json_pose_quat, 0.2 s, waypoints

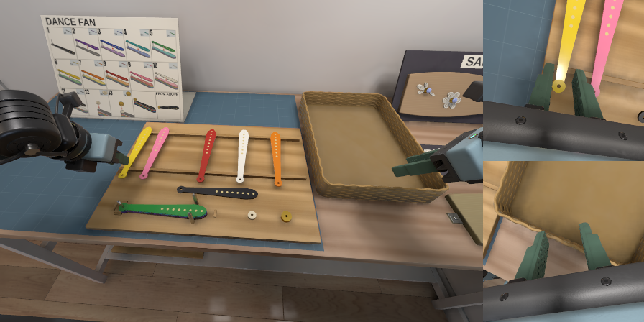R 489 -310 121, 42 29 -86, 56 -83 -1, 39. L 515 319 67, 46 -1 -89, -1 -100 0, 24. Base. Camera 215 4 433, 65 4 -76, 6 -100 0
{"right": {"position": [0.489, -0.310, 0.121], "rotation": [0.081, -0.922, -0.284, -0.252], "gripper": 0.039}, "left": {"position": [0.515, 0.319, 0.067], "rotation": [0.002, 0.971, -0.002, 0.239], "gripper": 0.024}, "base": [0.000, 0.000, 0.000]}

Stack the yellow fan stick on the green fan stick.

{"left": {"position": [0.514, 0.319, 0.047]}}
